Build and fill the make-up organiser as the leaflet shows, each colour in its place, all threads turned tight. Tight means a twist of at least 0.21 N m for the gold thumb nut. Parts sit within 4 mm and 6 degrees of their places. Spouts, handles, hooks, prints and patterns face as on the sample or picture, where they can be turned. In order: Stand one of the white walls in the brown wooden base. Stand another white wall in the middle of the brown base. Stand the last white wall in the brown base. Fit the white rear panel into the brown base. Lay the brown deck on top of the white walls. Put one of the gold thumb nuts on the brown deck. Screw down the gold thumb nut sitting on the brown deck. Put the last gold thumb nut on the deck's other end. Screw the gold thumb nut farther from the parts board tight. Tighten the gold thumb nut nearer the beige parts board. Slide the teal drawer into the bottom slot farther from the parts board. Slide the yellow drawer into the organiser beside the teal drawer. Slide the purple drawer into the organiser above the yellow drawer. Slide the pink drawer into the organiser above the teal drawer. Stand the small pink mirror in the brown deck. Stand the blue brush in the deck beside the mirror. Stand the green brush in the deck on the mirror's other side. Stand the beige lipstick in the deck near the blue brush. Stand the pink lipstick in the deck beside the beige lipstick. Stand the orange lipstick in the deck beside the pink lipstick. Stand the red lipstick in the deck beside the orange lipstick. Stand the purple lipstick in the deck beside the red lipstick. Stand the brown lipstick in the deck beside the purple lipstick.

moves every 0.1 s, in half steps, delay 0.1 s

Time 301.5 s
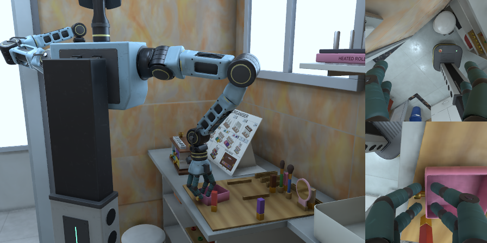C513 R517630531505600493585499552013t518486631i519514631m481515631r481485631e549514505 L376528647500600500594500465112t519566631i519434631m481434631r481566631e316498606

hold
Rt500504501i500495500m500495500r500505500
hold
Rt500504500i500495500m500494500r500505500
Rt500506500i500495500m500494500r500505500
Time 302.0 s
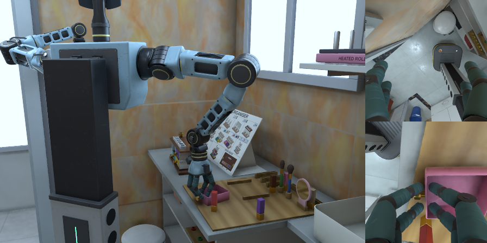C513 R517630531505600493585499552006t518489631i519511631m481511631r481489631e549514506 L376528647500600500594500465112t519566631i519434631m481434631r481566631e316498606

Rt500506500i500495500m500494500r500505500
Rt500505500i500495500r500505500
Rt500510494i500484491m500483491r500516491
Rt500520486i500469478m500468477r500531478
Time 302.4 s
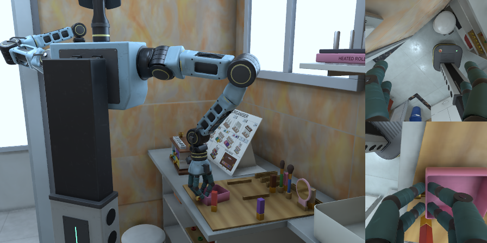C513 R517630531505600493585499552000t518493632i519508632m481508632r481492632e549514506 L376528647500600500594500465112t519566631i519434631m481434631r481566631e316498606

Rt500527479i500459464m500459464r500540465
Rt500527481i500461467m500461466r500539467
Rt500526482i500462468
hold
Rt500526483
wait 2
R499490498
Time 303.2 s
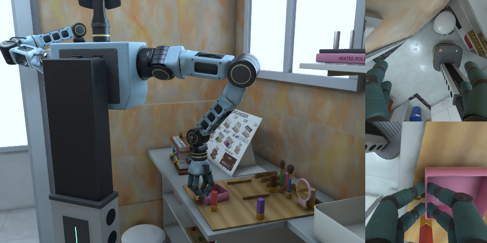C513 R517630531505600493585499552000t518494630i519506630m481506631r481494631e549514506 L376528647500600500594500465112t519566631i519434631m481434631r481566631e316498606

R497480502
R482472516
R464470537
R440472566500504500500
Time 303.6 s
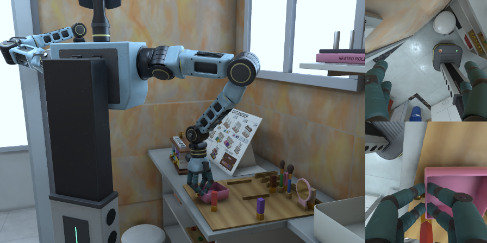C513 R516627533505600493585499552000t518494630i519506630m481506631r481494631e549513504 L376528647500600500594500465112t519566631i519434631m481434631r481566631e316498606

R420474591500506500500
R406476607500510500500
R397476615500510500500
R394478617502512499500
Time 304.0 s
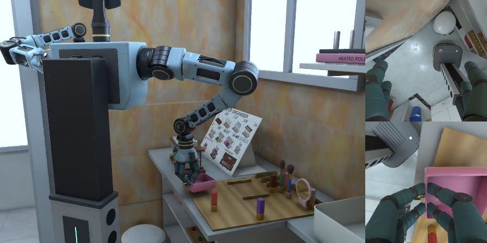C513 R503623548505600492588500548000t518494630i519506630m481506631r481494631e551521516 L376528647500600500594500465112t519566631i519434631m481434631r481566631e316498606

R394480617502512499500
R395480618502512499500
R396480620502512499500
R397480622502512499500
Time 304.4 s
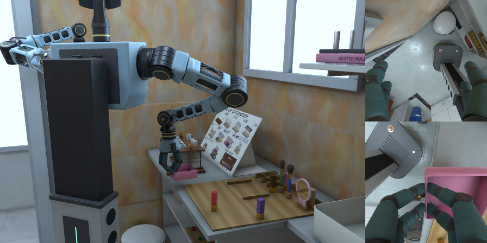C513 R486620569505600492591499542000t518494630i519506630m481506631r481494630e548535540 L376528647500600500594500465112t519566631i519434631m481434631r481566631e316498606

R401480624503512501500
R405480626503512501500
R411482629503512501500
R423486636503512501500t500525484m500461466
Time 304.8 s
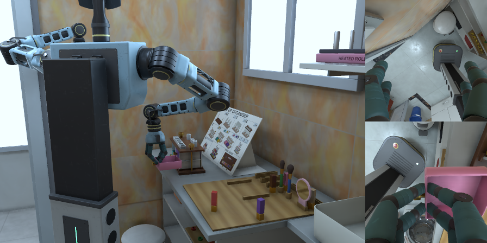C513 R469617591506599491594498535000t518494630i519506630m481506631r481494630e535543562 L376528647500600500594500465112t519566631i519434631m481434631r481566631e316498606

R436490642503512501500
R450494650503512501500
R465498650504512500500
R481500642504512500500
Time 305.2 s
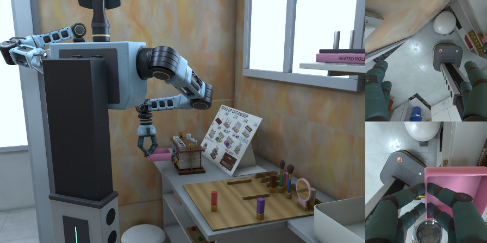C513 R458615615505599490596498528000t518494630i519506630m481506631r481494630e520545578 L376528647500600500594500465112t519566631i519434631m481434631r481566631e316498606

R494502625504510500500
R507502593
R516500559504504500500
R518500529
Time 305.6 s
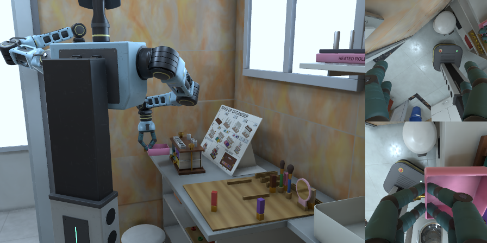C513 R456616636505599490597498523000t518494630i519506630m481506631r481494630e506542587 L376529647500600500594500465112t519566631i519434631m481434631r481566631e316498606

hold
R508500502502500499500
R504500500
hold
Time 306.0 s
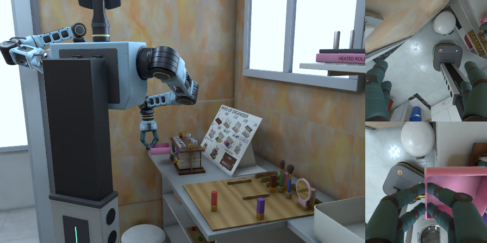C513 R458616638505600492597497522000t518494630i519506630m481506631r481494630e505542587 L376528647500600500594500465112t519566631i519434631m481434631r481566631e316498606

hold
R503498498
R509498499
R512498500
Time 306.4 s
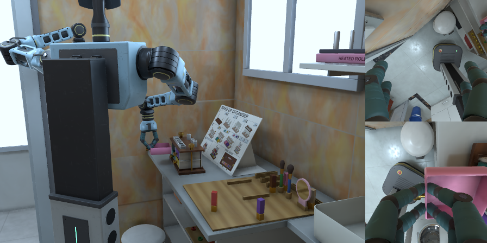C513 R458616638505600492597497522000t518494630i519506630m481506631r481494630e505542587 L376529647500600500594500465112t519566631i519434631m481434631r481566631e316498606

R514498500
R515498502
R515498502
R515498502499500498500
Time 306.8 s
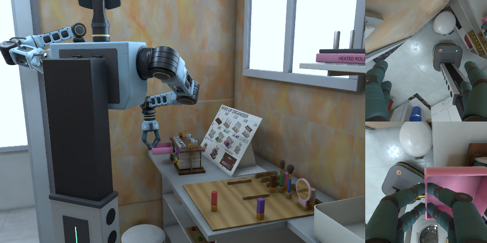C513 R460616639505600492597497522000t518494630i519506630m481506631r481494630e506541587 L376528647500600500594500465112t519566631i519434631m481434631r481566631e316498606

R516498499
R516498499t500524485i500462467m500461465r500539466
R516498499
R512498500
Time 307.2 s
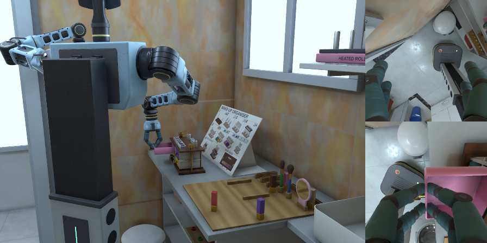C513 R463616639506599491597496522000t518494630i519506630m481506631r481494630e507541587 L376528647500600500594500465112t519566631i519434631m481434631r481566631e316498606

R509498499
hold
hold
R501498497
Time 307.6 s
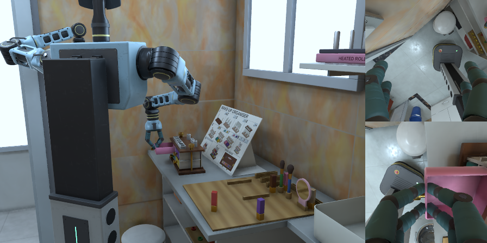C513 R464616640506599491597496522000t518494630i519506630m481506631r481494630e508541587 L376528647500600500594500465112t519566631i519434631m481434631r481566631e316498606

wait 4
R502498496
hold
hold
hold
R513498499
R525498503
R542498507
R550500508
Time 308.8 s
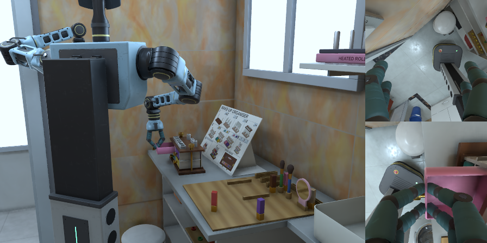C513 R467616640506599491597496522000t518494630i519506630m481506631r481494630e509541587 L376528647500600500594500465112t519566631i519434631m481434631r481566631e316498606

R550500508
R545502507
R532502506
R520500502
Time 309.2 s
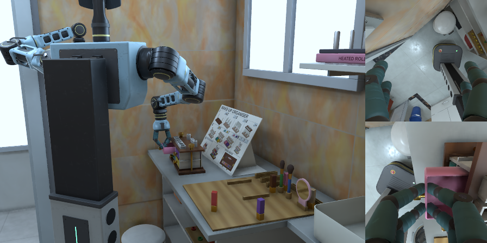C513 R475616642506599491597496522000t518494630i519506630m481506631r481494630e512540585 L376528647500600500594500465112t519566631i519434631m481434631r481566631e316498606

hold
hold
Rt501523486m500461464
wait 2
Rt500512494i500478486m500477485r500523486
Rt499500500i500501500m500500501r500501500
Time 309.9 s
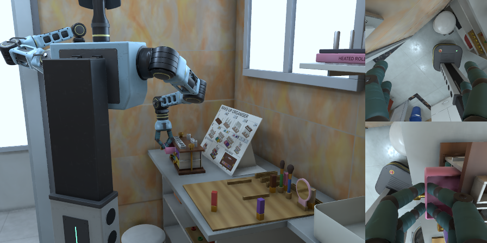C513 R476616642506599491597496522000t519494630i519506630m481506631r481494630e513540585 L376528647500600500594500465112t519566631i519434631m481434631r481566631e316498606

Rt500498500i500502500m500502500r500498500
Rt500497500i500503500m500503500r500497500
Rm500501499
hold
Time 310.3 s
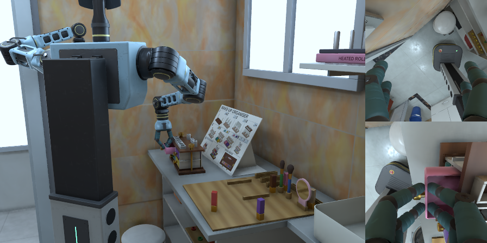C513 R476616642506599491597496522002t518491630i519509631m481509632r481491631e513540585 L376528647500600500594500465112t519566631i519434631m481434631r481566631e316498606

R501500497502498496500t500501500
R501500497509498487500
R500498496514498477500t500499500i500501500m500502500r500499500
R497494495519498467500t500499500
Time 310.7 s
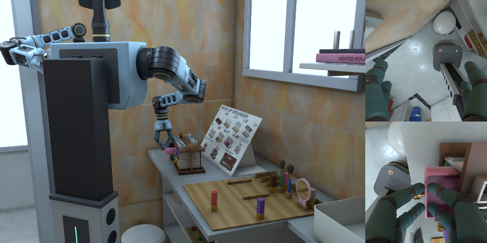C513 R476616642508599492597493523003t518491630i519510630m481509631r481490631e513539585 L376528647500600500594500465112t519566631i519434631m481434631r481566631e316498606

R493486493519498462500i500501500m500502500r500499500
R489480490519498459500t500499500i500501500r500499500
R477480482516498466500t500499501m500501500r500499500
R461486472514498477500t500499501i500501500
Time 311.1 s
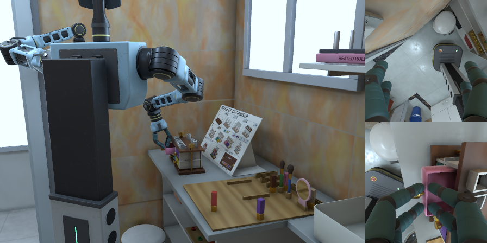C513 R476615642529596503593471522005t518490630i519511631m481511631r481489631e510538587 L376528647500600500594500465112t519566631i519434631m481434631r481566631e316498606

R453500466r500499500
R450520463503500498500t500499500
R461532468499500503500
R476538477
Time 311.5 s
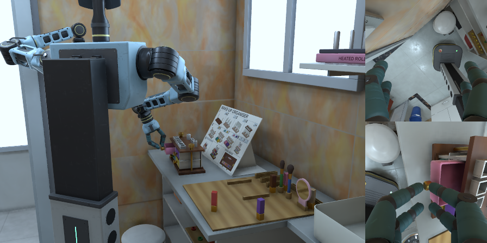C513 R469614637538592509590461521007t518489631i519512631m481512631r481488631e506539589 L376528647500600500594500465112t519566631i519434631m481434631r481566631e316498606

R496532486
R511520495
R530510502
R548502508
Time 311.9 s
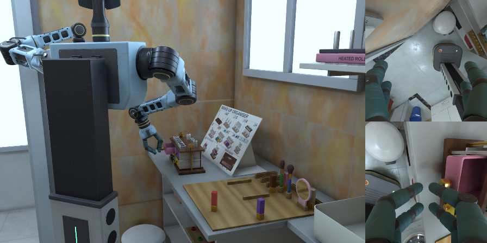C513 R466620635537592508590462521008t518488631i519512631m481512631r481488631e504542588 L376528647500600500594500465112t519566631i519434631m481434631r481566631e316498606

R556500510
R554500511
R545498507
R531498504
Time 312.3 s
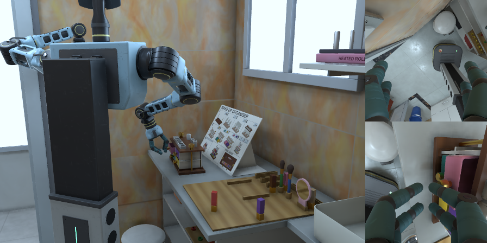C513 R474620637537593508590462521008t518488631i519511631m481512631r481488631e509541586 L376528647500600500594500465112t519566631i519434631m481434631r481566631e316498606

R517498501
hold
hold
hold
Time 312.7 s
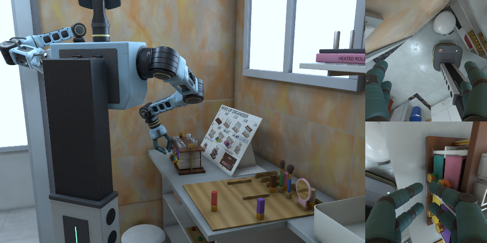C513 R478620637537593508590462521008t518488631i519511631m481512631r481488631e511540586 L376528647500600500594500465112t519566631i519434631m481434631r481566631e316498606

R494498494
R485494488
R484480470
R490464450
R503442422495502503500
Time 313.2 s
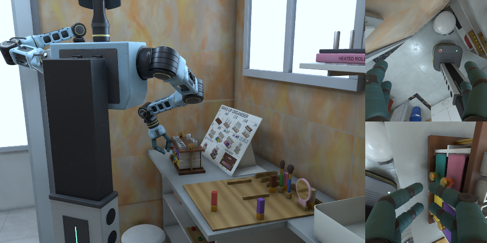C513 R476619636537593508590462521008t518488631i519512631m481512631r481488631e511540586 L376529647500600500594500465112t519566631i519434631m481434631r481566631e316498606

R515426403490502506500e573480466
R534418389485502510500
R552420384483502511500
R575432384480502510500
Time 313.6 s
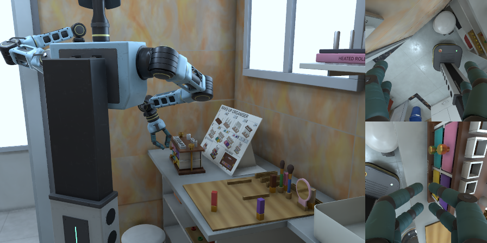C513 R478608621534594505591466522008t518488631i519512631m481512631r481488631e523536581 L376528647500600500594500465112t519566631i519434631m481434631r481566631e316498606

R594444386479502511500
R610458393479502511500
R621468400479502511500
R629480404478502509500
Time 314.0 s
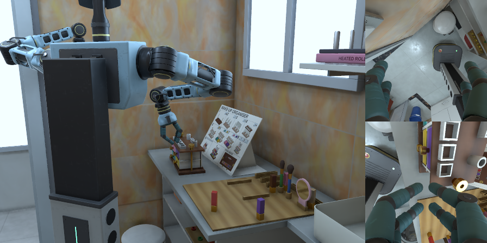C513 R492598603527596495594475525008t518488631i519512631m481512631r481488631e540530565 L376529647500600500594500465112t519566631i519434631m481434631r481566631e316498606

R634486408478502509500
R637492413479502511500
R637494418479502511500
R637496418480502510500
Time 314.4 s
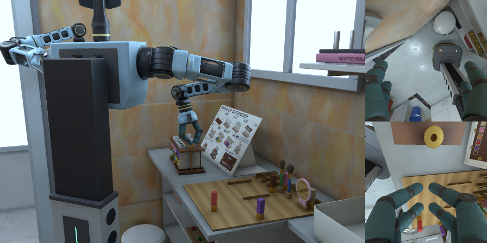C513 R513595587521596483595484526008t518488631i519512631m481512631r481488631e552522541 L376528647500600500594500465112t519566631i519434631m481434631r481566631e316498606

R637498418480502510500
R637498413480500510500
R637498413480500510500
R633498411484500508500
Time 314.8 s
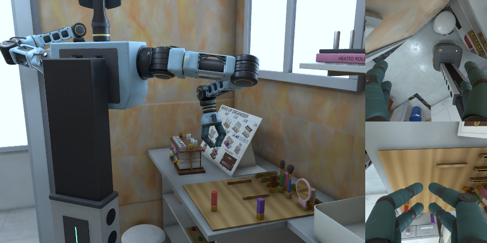C513 R537595573514595472596494527008t518488631i519512631m481512631r481488631e553515521 L376528647500600500594500465112t519566631i519434631m481434631r481566631e316498606

R632498409489502505500
R630498406
R629498404497500499500
R626500404e481482448
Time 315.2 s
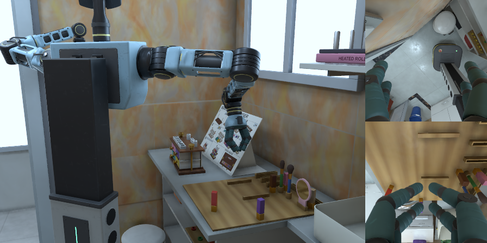C513 R559595558509593466597501526008t518488631i519512631m481512631r481488631e550510508 L376528647500600500594500465112t519566631i519434631m481434631r481566631e316498606

R625500402e482490457
R624502400
R623504399
R621510400
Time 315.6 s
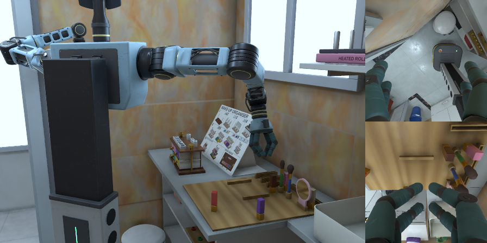C513 R580595541509593465596501526008t518488631i519512631m481512631r481488631e547507500 L376528647500600500594500465112t519566631i519434631m481434631r481566631e316498606

R618518402
R605530412
R587540428
R557542452
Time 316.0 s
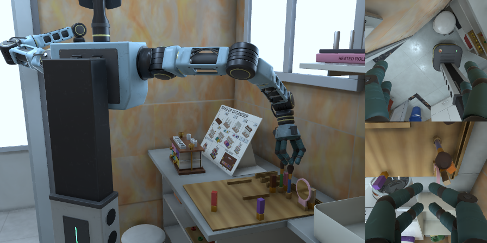C513 R600598525508593465596501526008t518488631i519512631m481512631r481488631e547507500 L376528647500600500594500465112t519566631i519434631m481434631r481566631e316498606

R531538474
R512526490
hold
hold
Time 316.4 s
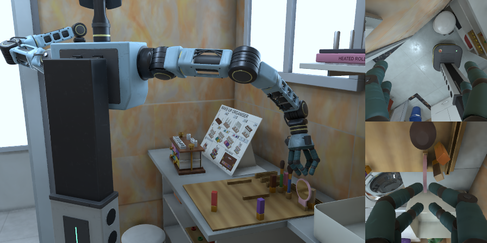C513 R608605518509593465596501526008t518488631i519512631m481512631r481488631e549510505 L377528647500600500594500465112t519566631i519434631m481434631r481566631e316498606

hold
R497498499
hold
R496508500499500498500t500495500i500506500m500505500r500495500
R493524500
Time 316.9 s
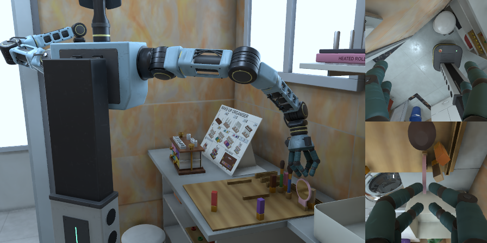C513 R608605518509593465596500527008t518488631i519512631m481512631r481488631e549510505 L377528647500600500594500465112t519566631i519434631m481434631r481566631e316498606

R491538501
R493542500
R496538498499500498500
R497530499
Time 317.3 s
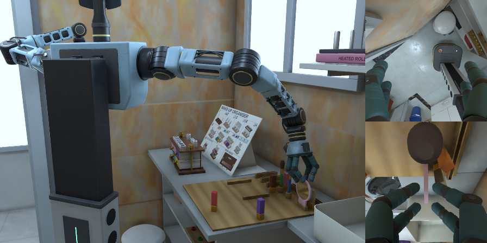C513 R607611518510593464596500527018t518483631i519517631m481516631r481483631e550512508 L376528647500600500594500465112t519566631i519434631m481434631r481566631e316498606

R499518498
R497510499500500500500
hold
hold
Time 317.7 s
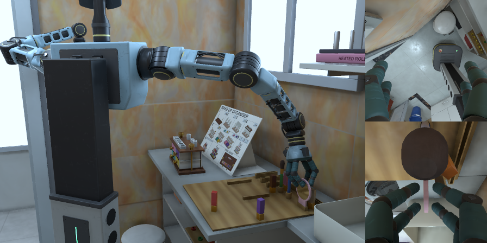C513 R607615518510593464596500526018t518483631i519517631m481517631r481483631e551514510 L377528647500600500594500465112t519566631i519434631m481434631r481566631e316498606

R499498498
hold
Rt500505500i500496500m500495500r500504500
hold
Rm500495500r500504500
Rt500505500i500496500m500495500r500505500
Rt500505500i500496500m500495500
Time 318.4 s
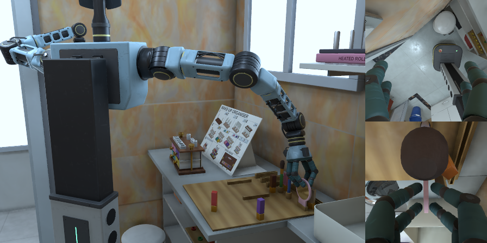C513 R608615518510593464596500526011t518487631i519514631m481512631r481487631e551514510 L377528647500600500594500465112t519566631i519434631m481434631r481566631e316498606

Rt500505500m500495500r500504500
Rt500501500i500496500m500499500r500505500
Rt500499500i500496501r500500501
Rt500504498i500497498m500494497r500504498
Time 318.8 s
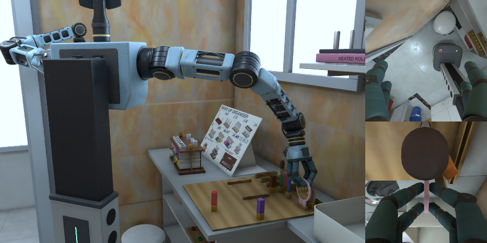C513 R607615518510593464596500527004t518491631i519511631m481510632r481490631e551514510 L376528647500600500594500465112t519566631i519434631m481434631r481566631e316498606

Rt500510496i500489495m500485493r500512494
Rt500515493i500482490m500478489r500521489
Rt500515493i500480489m500477488r500522488
hold
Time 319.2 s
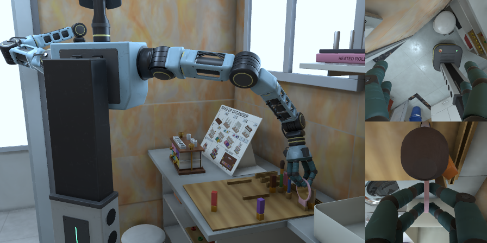C513 R607615518510593464596500527000t518493631i519509630m481508631r481492631e551514510 L377528647500600500594500465112t519566631i519434631m481434631r481566631e316498606

hold
hold
R497498499
R496498500
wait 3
R497484499
R496470500
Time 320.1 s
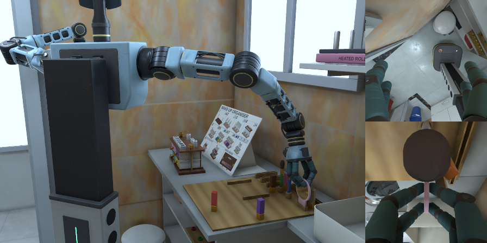C513 R607615518510593464596500527000t518493631i519509630m481508631r481492631e551514510 L377528647500600500594500465112t519566631i519434631m481434631r481566631e316498606

R492456503
R485450507
R465446522
R437444540500502500500e484478456
